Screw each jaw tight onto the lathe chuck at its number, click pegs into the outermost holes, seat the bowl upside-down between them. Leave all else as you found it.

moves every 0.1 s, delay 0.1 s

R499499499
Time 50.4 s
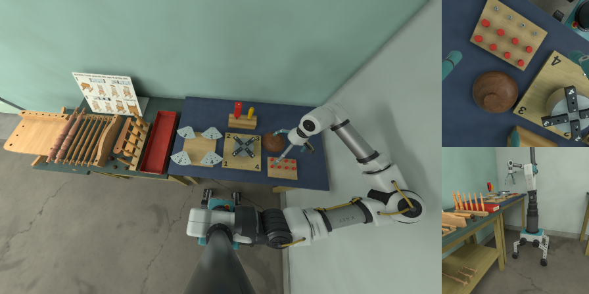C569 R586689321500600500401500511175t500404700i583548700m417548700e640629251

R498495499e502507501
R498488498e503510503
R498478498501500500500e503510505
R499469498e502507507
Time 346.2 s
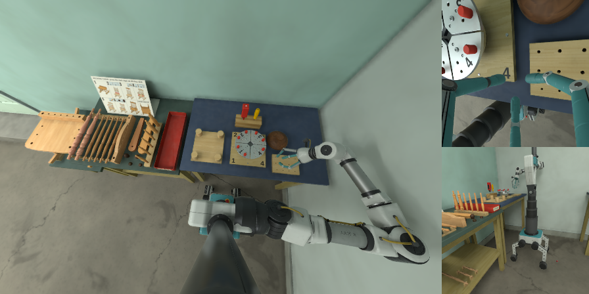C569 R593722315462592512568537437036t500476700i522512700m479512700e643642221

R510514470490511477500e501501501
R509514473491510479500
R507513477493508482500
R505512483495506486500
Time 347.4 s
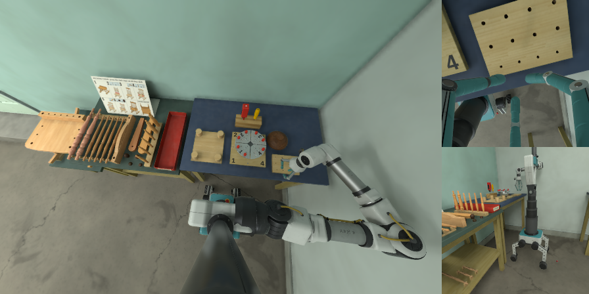C569 R601731300500600500563500422036t500476700i522512700m479512700e644644224

B477523500
B470530500
B472528499
B481519499
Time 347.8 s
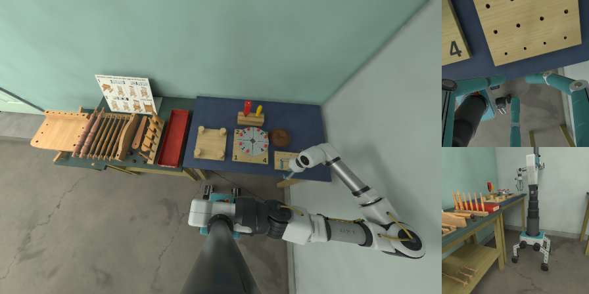C569 R599731300500600500563500422036t500476700i522512700m479512700e641644225

B493509500
B499509500
B501519500
B499535500
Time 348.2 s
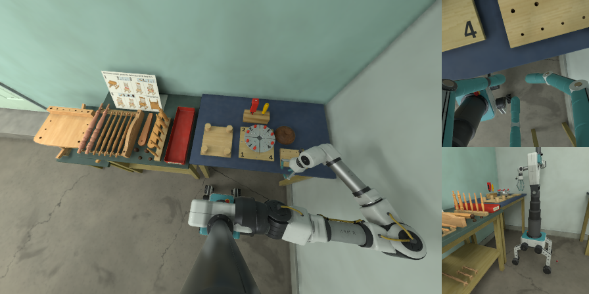C569 R603731300500600500563500422036t500476700i522512700m479512700e646644223

B499549500
B498560500
B498565501
R494498500500500499500 B497568501
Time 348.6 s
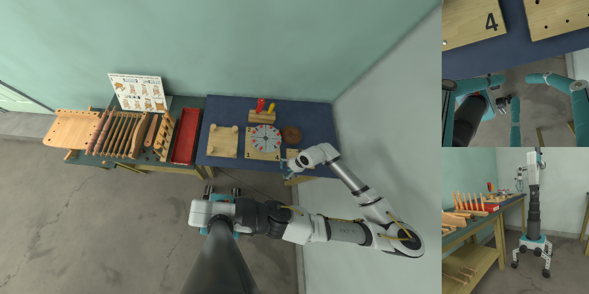C569 R597731300499600500563501422036t500476700i522512700m479512700e639645225

B497567500
B497564500
B498559500
B498553501
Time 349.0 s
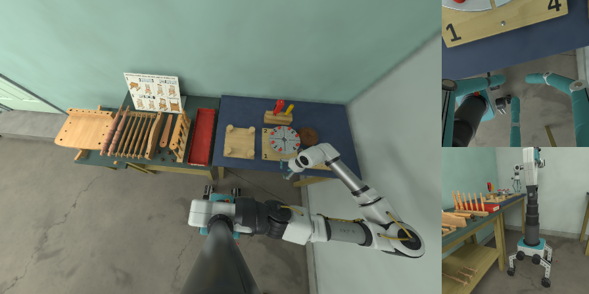C569 R601731300501600500563500422036t500476700i522512700m479512700e645644224

B499544500
B499533500
B499520500
B498508500
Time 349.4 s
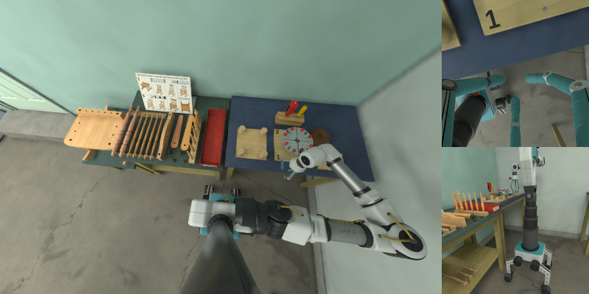C569 R604731300501600500563500422036t500476700i522512700m479512700e647643223

B494503500
B485505500
B474511501
B464516501
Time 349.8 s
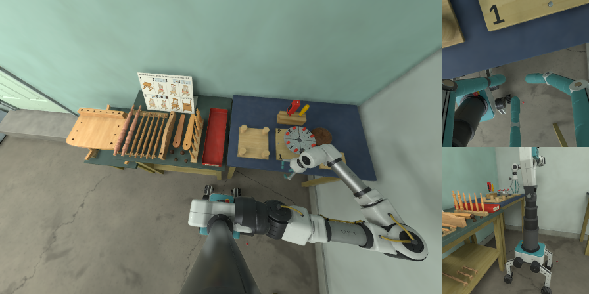C569 R602732299500600500563500422036t500476700i522512700m479512700e644643222

B455520501
B448523501
B442524501
B438525501
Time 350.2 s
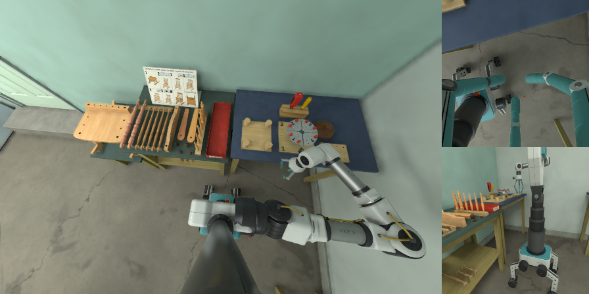C569 R600731300500600500563500422036t500476700i522512700m479512700e643644224

B435525501
B434526501
B434526501
B436526501
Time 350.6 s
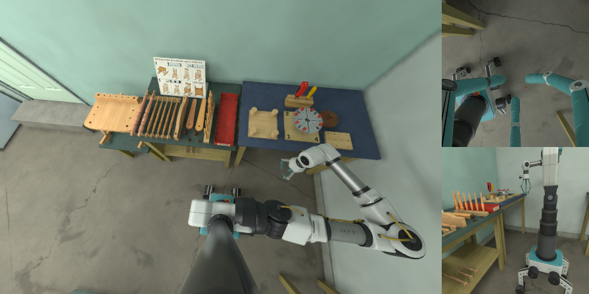C569 R601731300500600500563500422036t500476700i522512700m479512700e644644224

B439525501
B445523500
B452520500
B460516501
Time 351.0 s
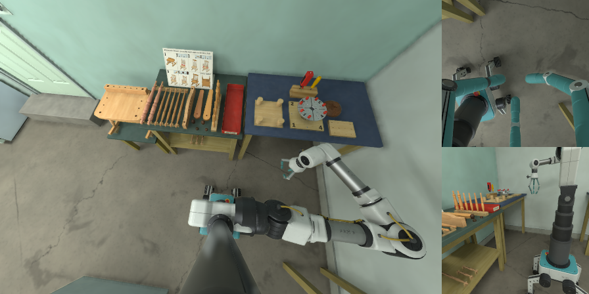C569 R601731300500600500563500422036t500476700i522512700m479512700e645644224

B469512501
B479508500
B489505500
hold
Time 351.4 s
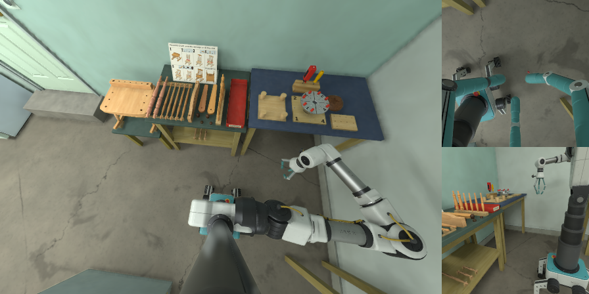C569 R602731300500600500563500422036t500476700i522512700m479512700e646644224

hold
hold
hold
hold
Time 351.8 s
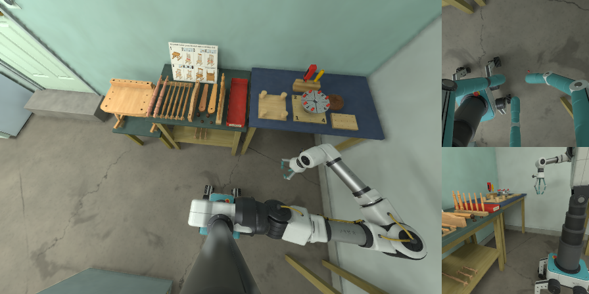C569 R602731300500600500563500422036t500476700i522512700m479512700e644644223

hold
R498501499
R499505499e499500498
R499511499e498503499
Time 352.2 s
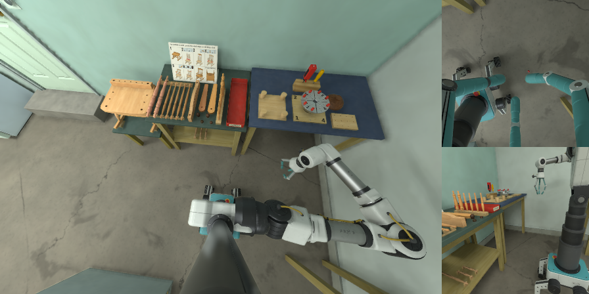C569 R601731300500600500563500422036t500476700i522512700m479512700e644644224

R499516499e498507499
R498521500e498510500
R498525500500500500500e498512500
R498530499e498514501
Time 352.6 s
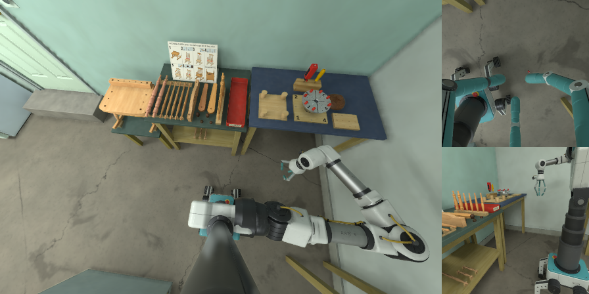C569 R601732298500600500563500422036t500476700i522512700m479512700e644642222

R499529499e497514501
R499530500e498515501
R499525499e497513501
R499523500e497512501
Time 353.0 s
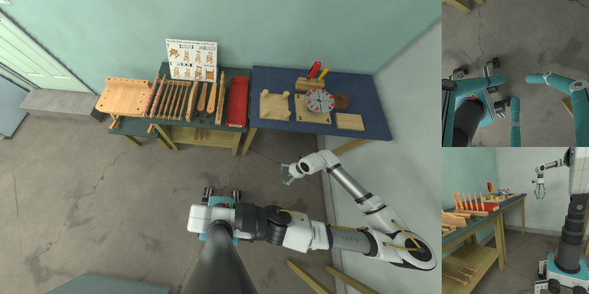C569 R601733292500600500563500422036t500476700i522512700m479512700e643639217

R499521499500500500500e496510500
R499524499e496511501
R498526499e496512503
R498525500e496511503
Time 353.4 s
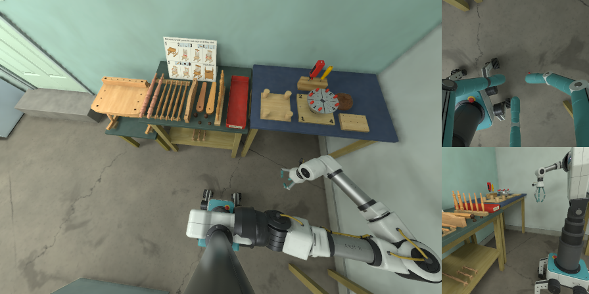C569 R600733285500600500563500422036t500476700i522512700m479512700e642636211

R498524499499500500500e496511503
R499526499e495511503
R499528499e494511504
R499530500e494511504
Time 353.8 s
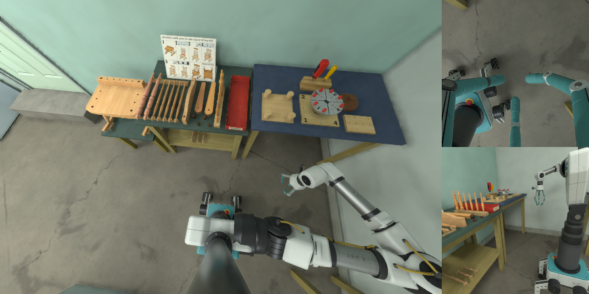C569 R599733276500600499563499422036t500476700i522512700m479512700e640631204

R499529500e493510504
R498529500e493511505
R499528500e492510504
R498529499e492510505
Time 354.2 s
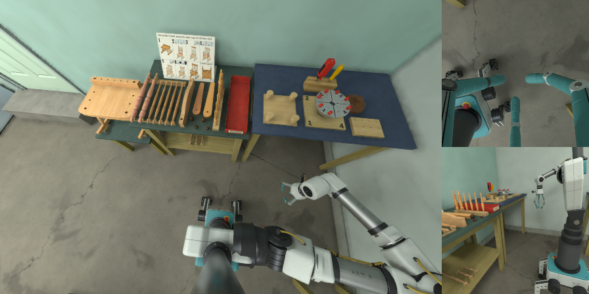C569 R598732264500600499563499422036t500476700i522512700m479512700e637624193

R499528499e491509505
R499528499e491509506
R499527499e491509506
R499527499e491510507
